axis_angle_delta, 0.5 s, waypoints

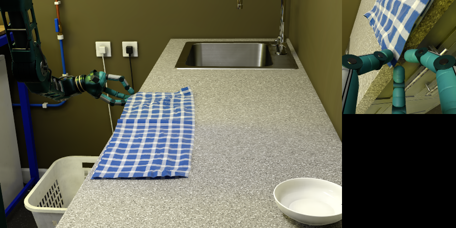R 453 27 906, 68 -63 -38, -27 26 -93, 20, tips 0 -19 152, 16 9 152, -15 9 152. Camera -425 -1362 1432, 57 75 -34, 79 -62 -3

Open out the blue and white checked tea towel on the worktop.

position: -0.5 -0.1 1.3; rotation: -0.03 0.05 1.00 0.7; gripper: 2.0; thumb: 0.0 0.1 0.0; index: 0.0 0.0 0.1; middle: 0.0 0.0 0.1
